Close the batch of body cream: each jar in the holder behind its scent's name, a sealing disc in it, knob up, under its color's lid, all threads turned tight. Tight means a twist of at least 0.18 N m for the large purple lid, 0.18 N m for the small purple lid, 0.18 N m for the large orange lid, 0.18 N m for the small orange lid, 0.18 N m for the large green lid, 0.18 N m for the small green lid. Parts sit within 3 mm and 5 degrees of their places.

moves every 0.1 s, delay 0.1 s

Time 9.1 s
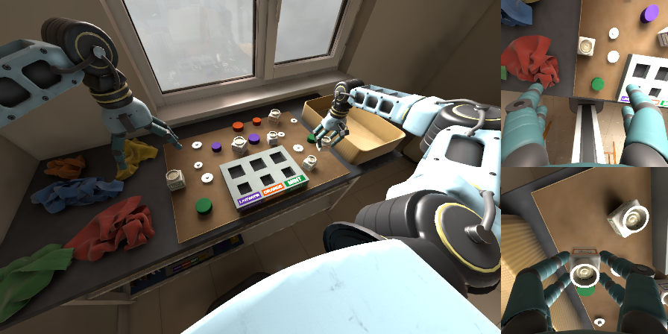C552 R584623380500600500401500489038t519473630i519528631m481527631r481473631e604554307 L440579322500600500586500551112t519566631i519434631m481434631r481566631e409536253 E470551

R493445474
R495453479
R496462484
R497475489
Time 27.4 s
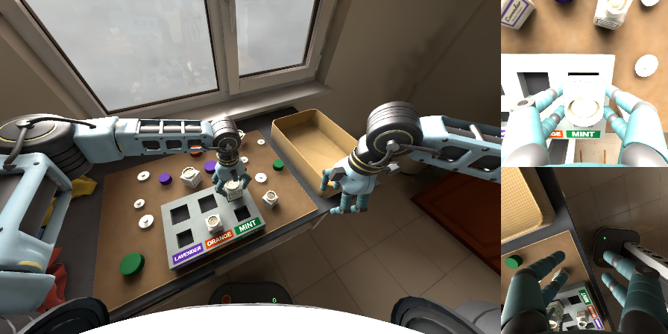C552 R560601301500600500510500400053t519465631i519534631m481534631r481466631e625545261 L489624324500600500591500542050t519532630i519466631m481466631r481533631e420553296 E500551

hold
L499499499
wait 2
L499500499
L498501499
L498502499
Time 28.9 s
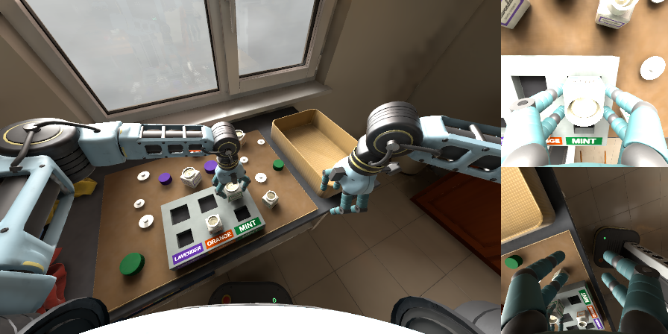C552 R560601301500600500510500400053t519465631i519534631m481534631r481466631e625545261 L488628325500600500591500542050t519532630i519466631m481466631r481533631e420555296 E500551

L499504499500500500500
hold
hold
Lt500485497i500524494m500524494r500476494
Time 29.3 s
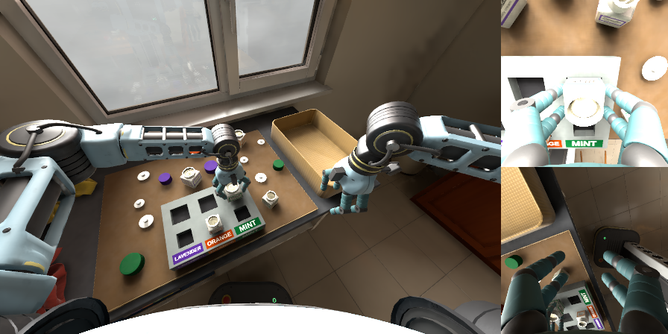C552 R560601301500600500510500400053t519465631i519534631m481534631r481466631e625545261 L488629325500600500591500542050t519532630i519466631m481466631r481533631e420555296 E500551

L499501498t500493499i500512498m500512498r500488498
Lt500501500i500499500m500499500r500501500
Lt500502500i500498500m500498500r500502500
Lt500504500i500496500m500496500r500504500
Lt500506500i500494500m500494500r500507500
Lt500506500
Li500497500m500497500r500504500
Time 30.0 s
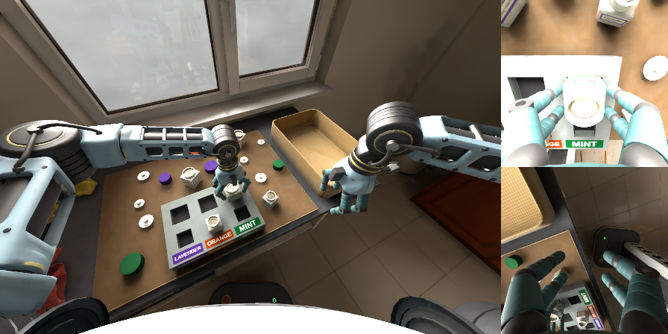C552 R560601301500600500510500400053t519465631i519534631m481534631r481466631e625545261 L488629325500600500591500542059t519537631i519462631m481462631r481537631e419555296 E500551

Lt500501500r500501500
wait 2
L500484500500495500500t500504500i500496500m500495500r500504500
L498467501500490500500
L488448505500483500500i500496500r500504500
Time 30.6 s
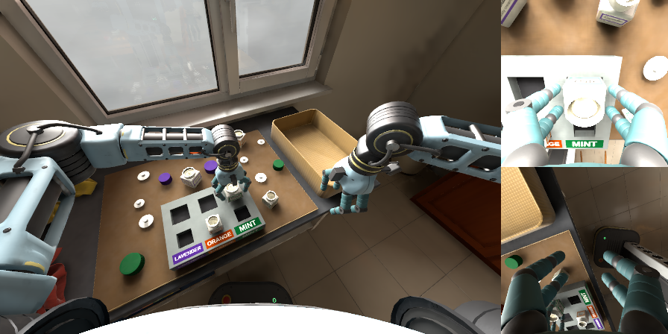C552 R560601301500600500510500400053t519465631i519534631m481534631r481466631e625545261 L488629325500600500591500542065t519541631i519459631m481459631r481541631e419555296 E500551

L475440510500479500500
L456452518500475500500
L440472525499474500500e467488481
L430496530499473500500e465499479
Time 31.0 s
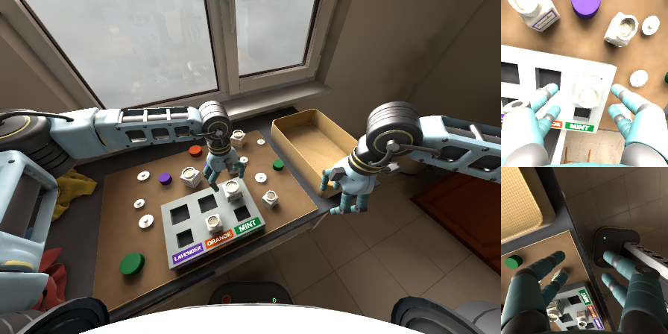C552 R560601301499600500510500400053t519465631i519534631m481534631r481466631e625545261 L484615327500600500582500557073t519544631i519455631m481455631r481545631e414549293 E500551

L426515532500473500500e470505481
L430526530500473501500
L436531526500474501500
L447529522500478501500
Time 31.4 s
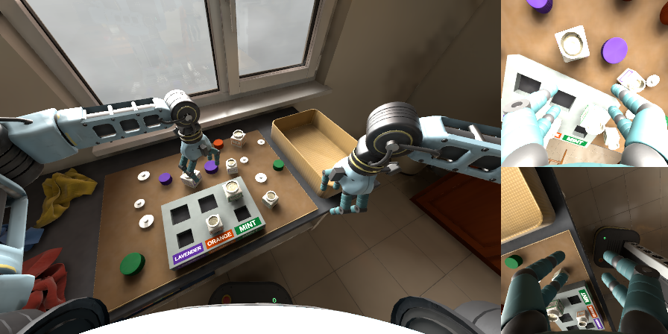C552 R560601301499600500510500400053t519465631i519534631m481534631r481466631e626545261 L462614337501600499560500580073t519545631i519455631m481455631r481545631e404549287 E500551

L458525517501482501500
L473516510501488501500
L486508505
hold
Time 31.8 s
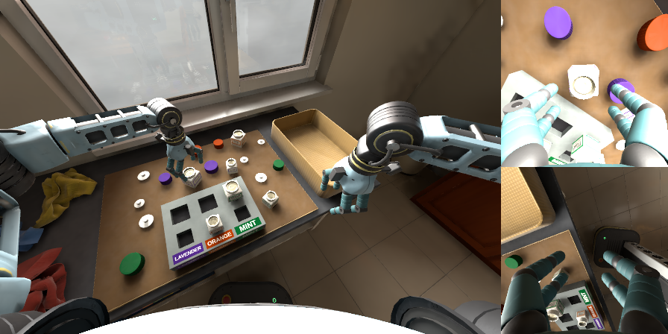C552 R560600301500600500510500400053t519465631i519534631m481534631r481466631e626545261 L447622343500600499542500591073t519545631i519455631m481455631r481545631e401552284 E500551

hold
hold
L500500499
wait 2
L501500499
hold
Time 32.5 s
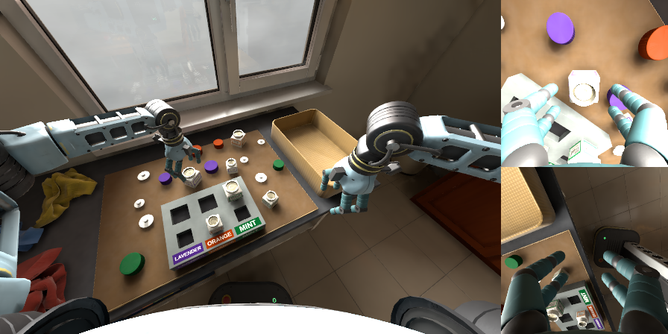C552 R560600301500600500510500400053t519465631i519534631m481534631r481466631e626545261 L446623344500600500540500592073t519545631i519455631m481455631r481545631e400553284 E500551

hold
hold
hold
L500508499t500494500i500506500m500506500r500495500
L499518498500500499500
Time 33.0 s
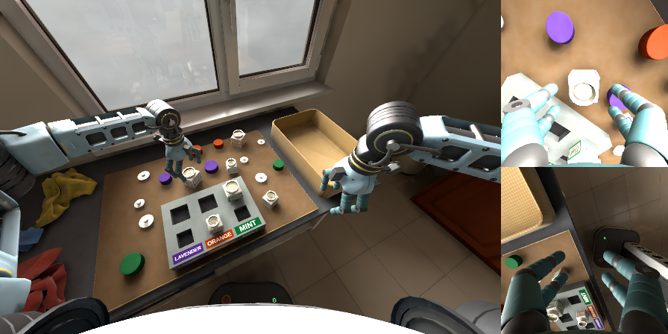C552 R560600301500600500510500400053t519465631i519534631m481534631r481466631e626545261 L446623344500600500540500592073t519544631i519455631m481455631r481545631e400553284 E500551

L499525498t500494500r500495500
L499527499t500494500i500505500m500505500r500495500
L499523499t500494500i500505500m500505500r500495500
L499516499t500495500i500505500m500505500r500495500
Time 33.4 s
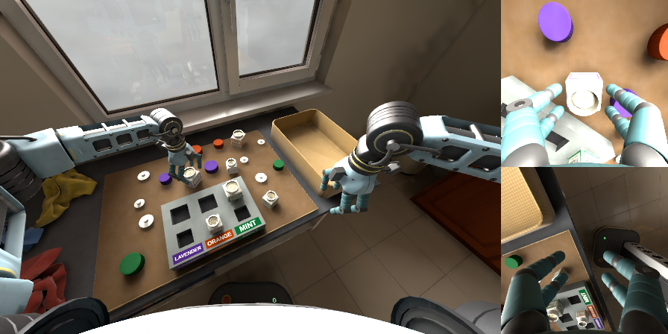C552 R560600301500600500510500400053t519465631i519534631m481534631r481466631e626545261 L446630343501600500540500592060t519537631i519461631m481461631r481539631e401555284 E500551

L500509499t500495500i500505500m500505500r500495500
L500504499t500500501i500501500m500505500r500495500
Lm500500501r500495500
Lt500496500i500506500m500505500r500495500
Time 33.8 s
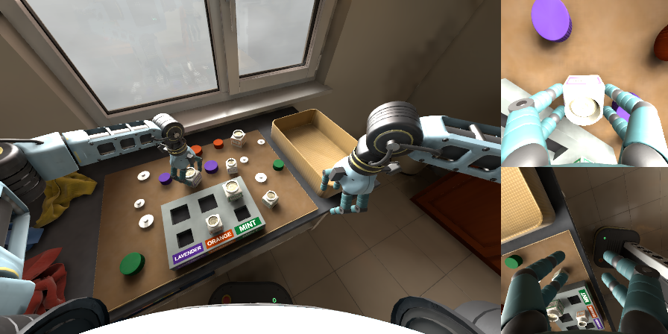C552 R560600301500600500510500400053t519465631i519534631m481534631r481466631e625545261 L446634344501600500540500592053t519534631i519464631m481465631r481535631e401557285 E500551

Lt500488498i500516498m500515498r500486498
Lt500483496i500525495m500526494r500476494
Lt500483496i500527494m500527493r500474493
Li500526493
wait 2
L500486493500506501500
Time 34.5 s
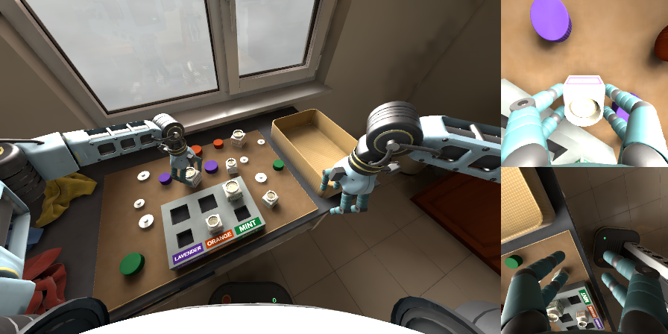C552 R560600301500600500510500400053t519465631i519534631m481534631r481466631e625545261 L446634344501600500540500592050t519532631i519466631m481466631r481533631e401557285 E500551

L500470486500513501500
L500453472501521501500
L500445457501527500500
L499454440500531500500
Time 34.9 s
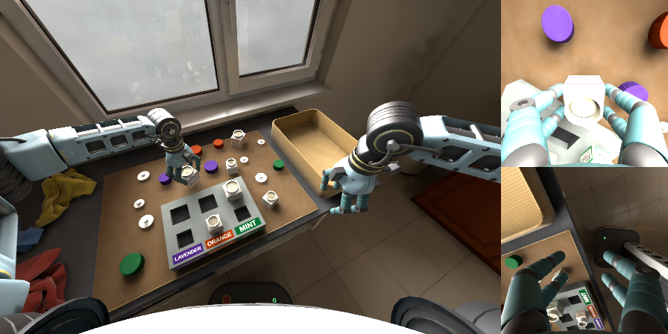C552 R560600300500600500510500400053t519465631i519534631m481534631r481466631e626545260 L446626339500600500552500586050t519532631i519466631m481466631r481533631e399555282 E500551

L499470429500533500500e468488460
L498493426499534500500
L499510430499534500500
L499519441498529500500
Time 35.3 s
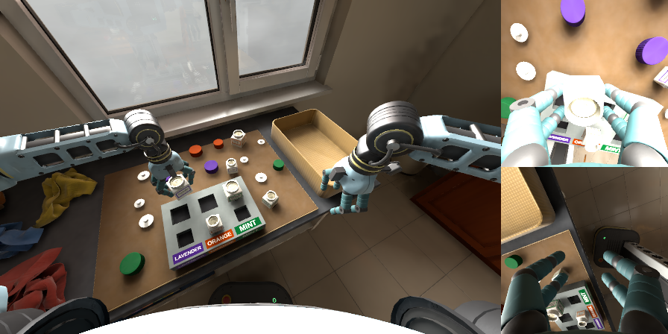C552 R560600301499600500510500400053t519465631i519534631m481534631r481466631e626545261 L446617319500600501578500563050t519532631i519466631m481466631r481533631e389550271 E500551

L500520454499524500500
L500514470499515500500
hold
hold
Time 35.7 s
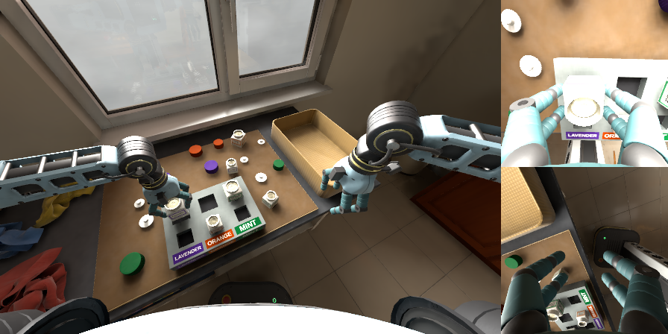C552 R560600301500600500510500400053t519465631i519534631m481534631r481466631e626545261 L445623306500600501590500544050t519532631i519466631m481466631r481533631e384553263 E500551

L500500497
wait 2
L500500499
L501501499
L501502499499500499500
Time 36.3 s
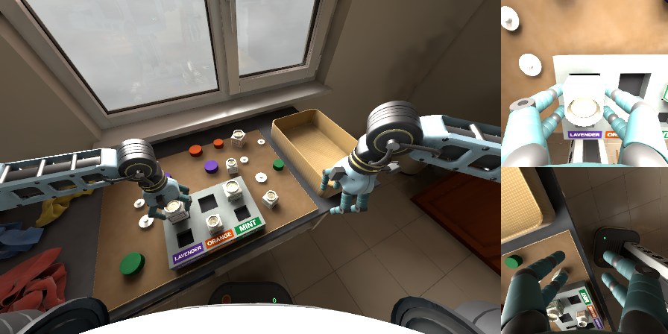C552 R560600301500600500510500400053t519465631i519534631m481534631r481466631e626545261 L445623305500600500591500541050t519532631i519466631m481466631r481533631e384553262 E500551

L501504499
L500506499
L500507499500501500500
L500507499
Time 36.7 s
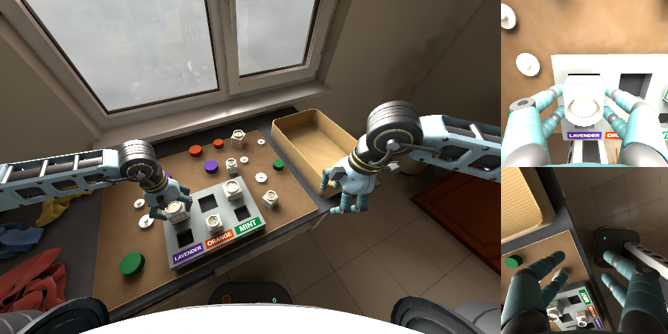C552 R560600301500600500510500400053t519465631i519534631m481534631r481466631e626545261 L446625305501600499591500541050t519532631i519466631m481466631r481533631e384554262 E500551

L500506499
L500506499
L500507499
L500507499
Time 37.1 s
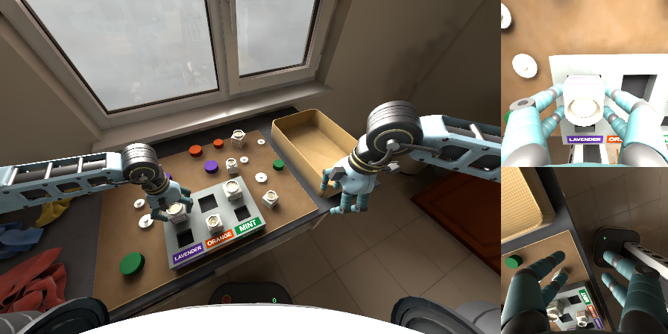C552 R560600301500600500510500400053t519465631i519534631m481534631r481466631e626545261 L446627305500600499591500540050t519532631i519466631m481466631r481533631e384554263 E500551

hold
hold
hold
L500501499t500489498i500518496m500518496r500482496
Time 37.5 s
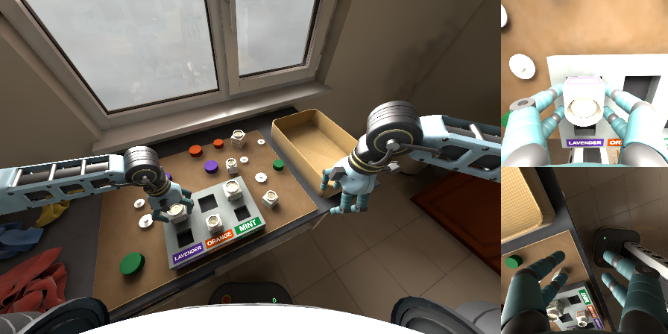C552 R560600301500600500510500400053t519465631i519534631m481534631r481466631e625545261 L446629305500600499591500540050t519532631i519466631m481466631r481533631e384555263 E500551

Lt500497499i500505499m500505499r500495499
Lt500501500i500499500m500499500r500501500
Lt500503500i500497500m500497500r500503500
Lt500506500i500495500m500495500r500505500
Lt500508500i500493500m500493500r500507500
L500500499t500505500i500496500m500496500r500505500
Li500499500
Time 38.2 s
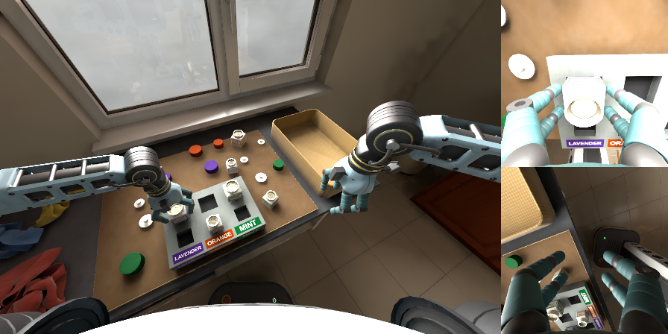C552 R560600301500600500510500400053t519465631i519534631m481534631r481466631e626545261 L446629305500600499591500540059t519537631i519462631m481462631r481537631e384555263 E500551

hold
hold
R516499496 L500485499501504500500t500499500i500502500m500502500r500498500
R532499493 L502469499501510500500t500495500i500507500m500507500r500492500
R550499490 L510452501501517500500t500499500i500501500m500501500r500499500
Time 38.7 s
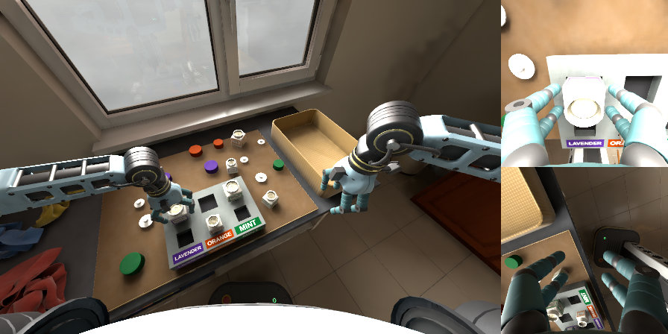C552 R560600301500600500510500400053t519465631i519534631m481534631r481466631e626545260 L446629304500600499592500540065t519541631i519459631m481459631r481540631e384555263 E500551

R560499487 L522443503500522501500e509479516
R558499488 L540449507500525501500t500501500i500498500m500498500e522477535
R549499489500500499500 L557461511500527501500e536477551
R533500493 L569478513500528500500e548483559
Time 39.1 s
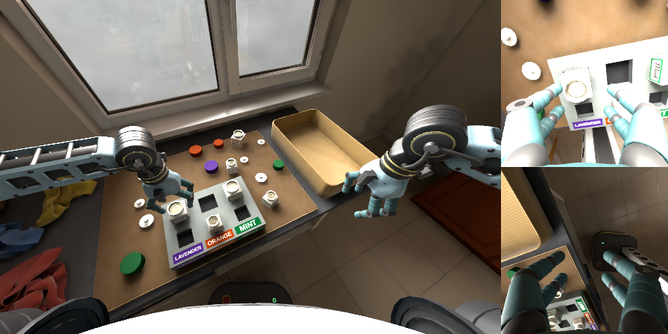C552 R577600298499600500510500400053t519465631i519534631m481534631r481466631e631552244 L451614306500600501598500521062t519539631i519461631m481461631r481538631e386550266 E500551

R518500496 L575490515500528500500e557489560
L578500514500528499500e563495556
L579507514500527499500e566500550
L578513514500527499500e571506544
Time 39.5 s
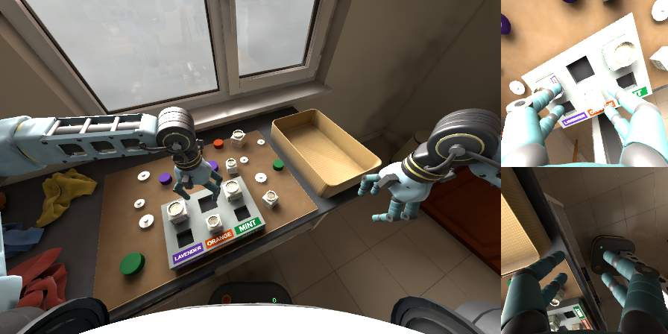C552 R585600296500600500510500400053t519465631i519534631m481534631r481466631e632555237 L472609310499600500600501491062t519539631i519461631m481461631r481539631e401546284 E500551

L578517514500527499500e573510537
L577522514500527499500e572512529
L575525514501528499500
L569528513501528498500
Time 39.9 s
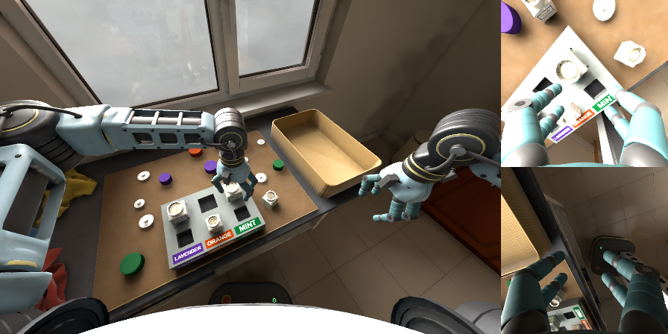C552 R585600296500600500510500400053t519465631i519534631m481534631r481466631e632555237 L496613315499600499593501463062t519539631i519461631m481461631r481539631e423547297 E500551

L562528512501527498500
L550527509501523498500
L538524507501519499500
L524517504
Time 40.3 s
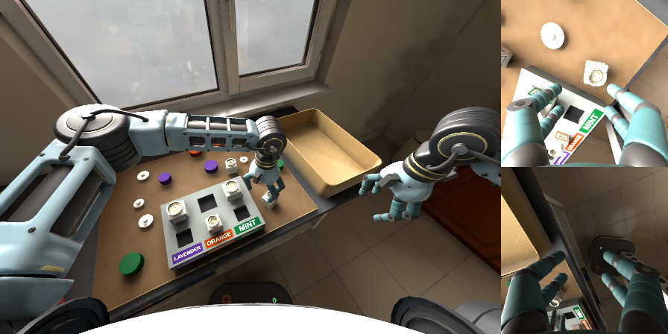C552 R585600296500600500510500400053t519465631i519534631m481534631r481466631e632555237 L516621319499600499579500439062t519539631i519461631m481461631r481539631e443552301 E500551

hold
hold
L500501500501501499500
hold
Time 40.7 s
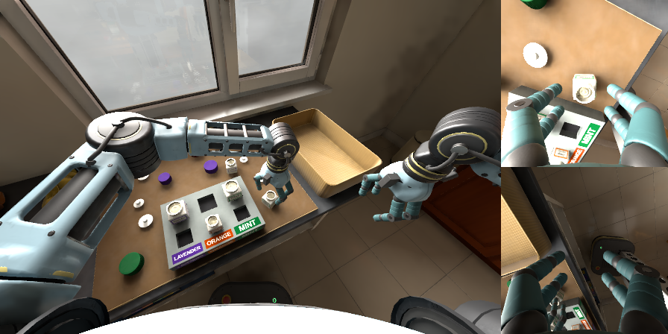C552 R585600296500600500510500400053t519465631i519534631m481534631r481466631e631555237 L522625320499600500572500431062t519539631i519461631m481461631r481539631e450555301 E500551

L499500499
L499500499
hold
R498499499
L498500499
R498499500
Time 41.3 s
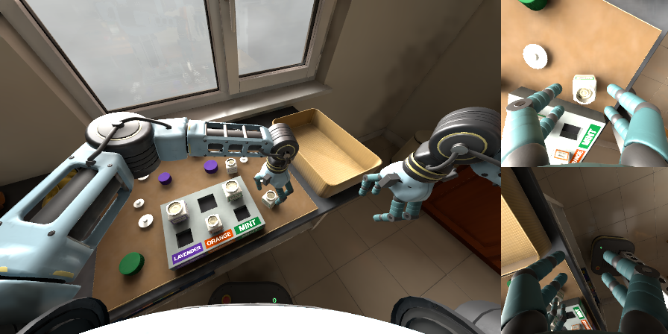C552 R585600296500600500510500400053t519465631i519534631m481534631r481466631e632555237 L522625320500600500572500431062t519539631i519461631m481461631r481539631e449555301 E500551

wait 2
R499499499
L499499499
hold
L499504499t500495500i500505500m500505500r500495500
L499513498
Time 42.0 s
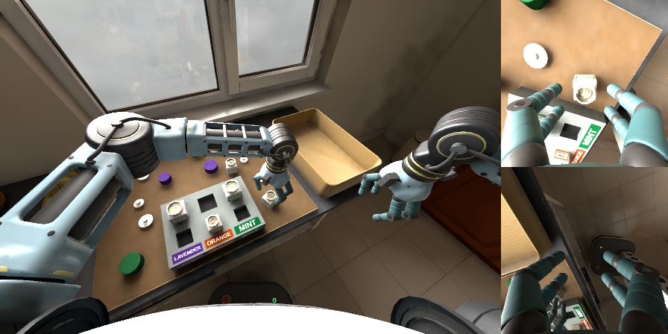C552 R584600296500600500510500400053t519465631i519534631m481534631r481466631e632555237 L522625320500600500572500431062t519539631i519461631m481461631r481539631e449555301 E500551

L499521498t500495500i500505500m500505500r500495500
L499525498t500495500i500505500m500505500r500495500
L499524499t500495500i500505500m500505500r500495500
L499519499t500495500i500505500m500505500r500495500
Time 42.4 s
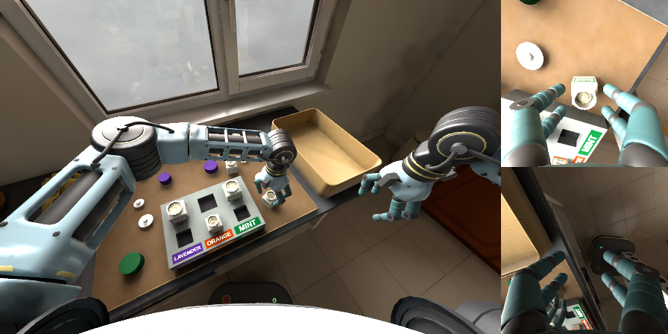C552 R584600296500600500510500400053t519465631i519534631m481534631r481466631e632555237 L522630320500600500572500431051t519533631i519466631m481466631r481534631e450558301 E500551

L499512499t500495500i500505500m500505500r500495500
Lt500495500i500505500m500505500r500495500
Lt500501500i500501500m500505500r500495500
Lt500497499i500506499m500506499r500494499
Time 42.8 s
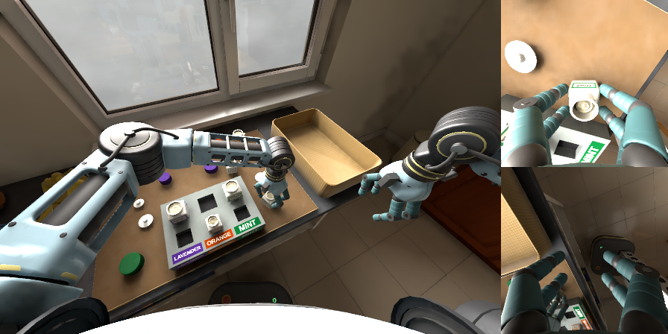C552 R584600296500600500510500400053t519465631i519534631m481534631r481466631e632554237 L522635320500600500572500431042t519528631i519470631m481471631r481529631e450560300 E500551

Lt500490497i500516496m500516496r500485496
L499501499t500484495i500525492m500524492r500476492
Lt500484496i500525492m500525492r500475492
hold
Lm500525492
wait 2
L499488499500490499500
L498474498499480499500
L491459494499466499500
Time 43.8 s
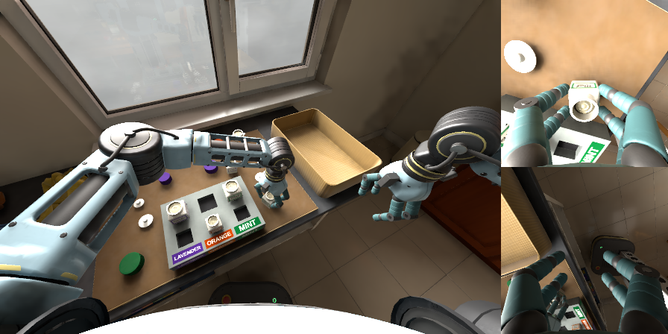C552 R584600296500600500510500400053t519465631i519534631m481534631r481466631e632555237 L522635320500600500573500432038t519526630i519472631m481473631r481527631e450560301 E500551

L481452489500456500500
L466462480500450500500
L453477473500447501500
L447494469499446500500
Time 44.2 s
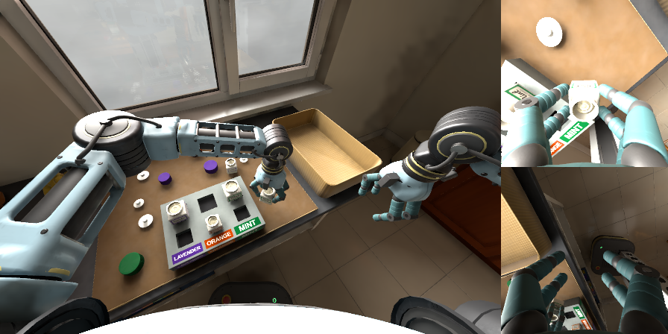C552 R584600296500600500510500400053t519465631i519534631m481534631r481466631e631555237 L518623318501600500594499466038t519526630i519472631m481473631r481527631e443553301 E500551

L448505469499446501500
L456511473499453500500
L466513479499462501500
L478511486499476501500
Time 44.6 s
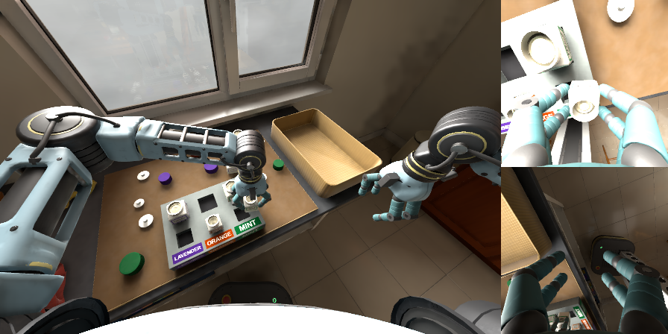C552 R584600296500600500510500400053t519465631i519534631m481534631r481466631e632555237 L503622309501600501598499521038t519526630i519472631m481473631r481527631e428551299 E500551

L487506492499487501500
hold
hold
hold
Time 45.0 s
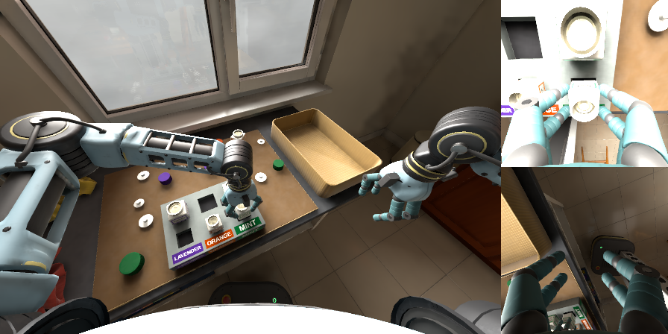C552 R585600296500600500510500400053t519465631i519534631m481534631r481466631e632555237 L497625306500600500591500541038t519526630i519472631m481473631r481527631e423552297 E500551

L499500499
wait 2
L499501499
L499503499
L499506499
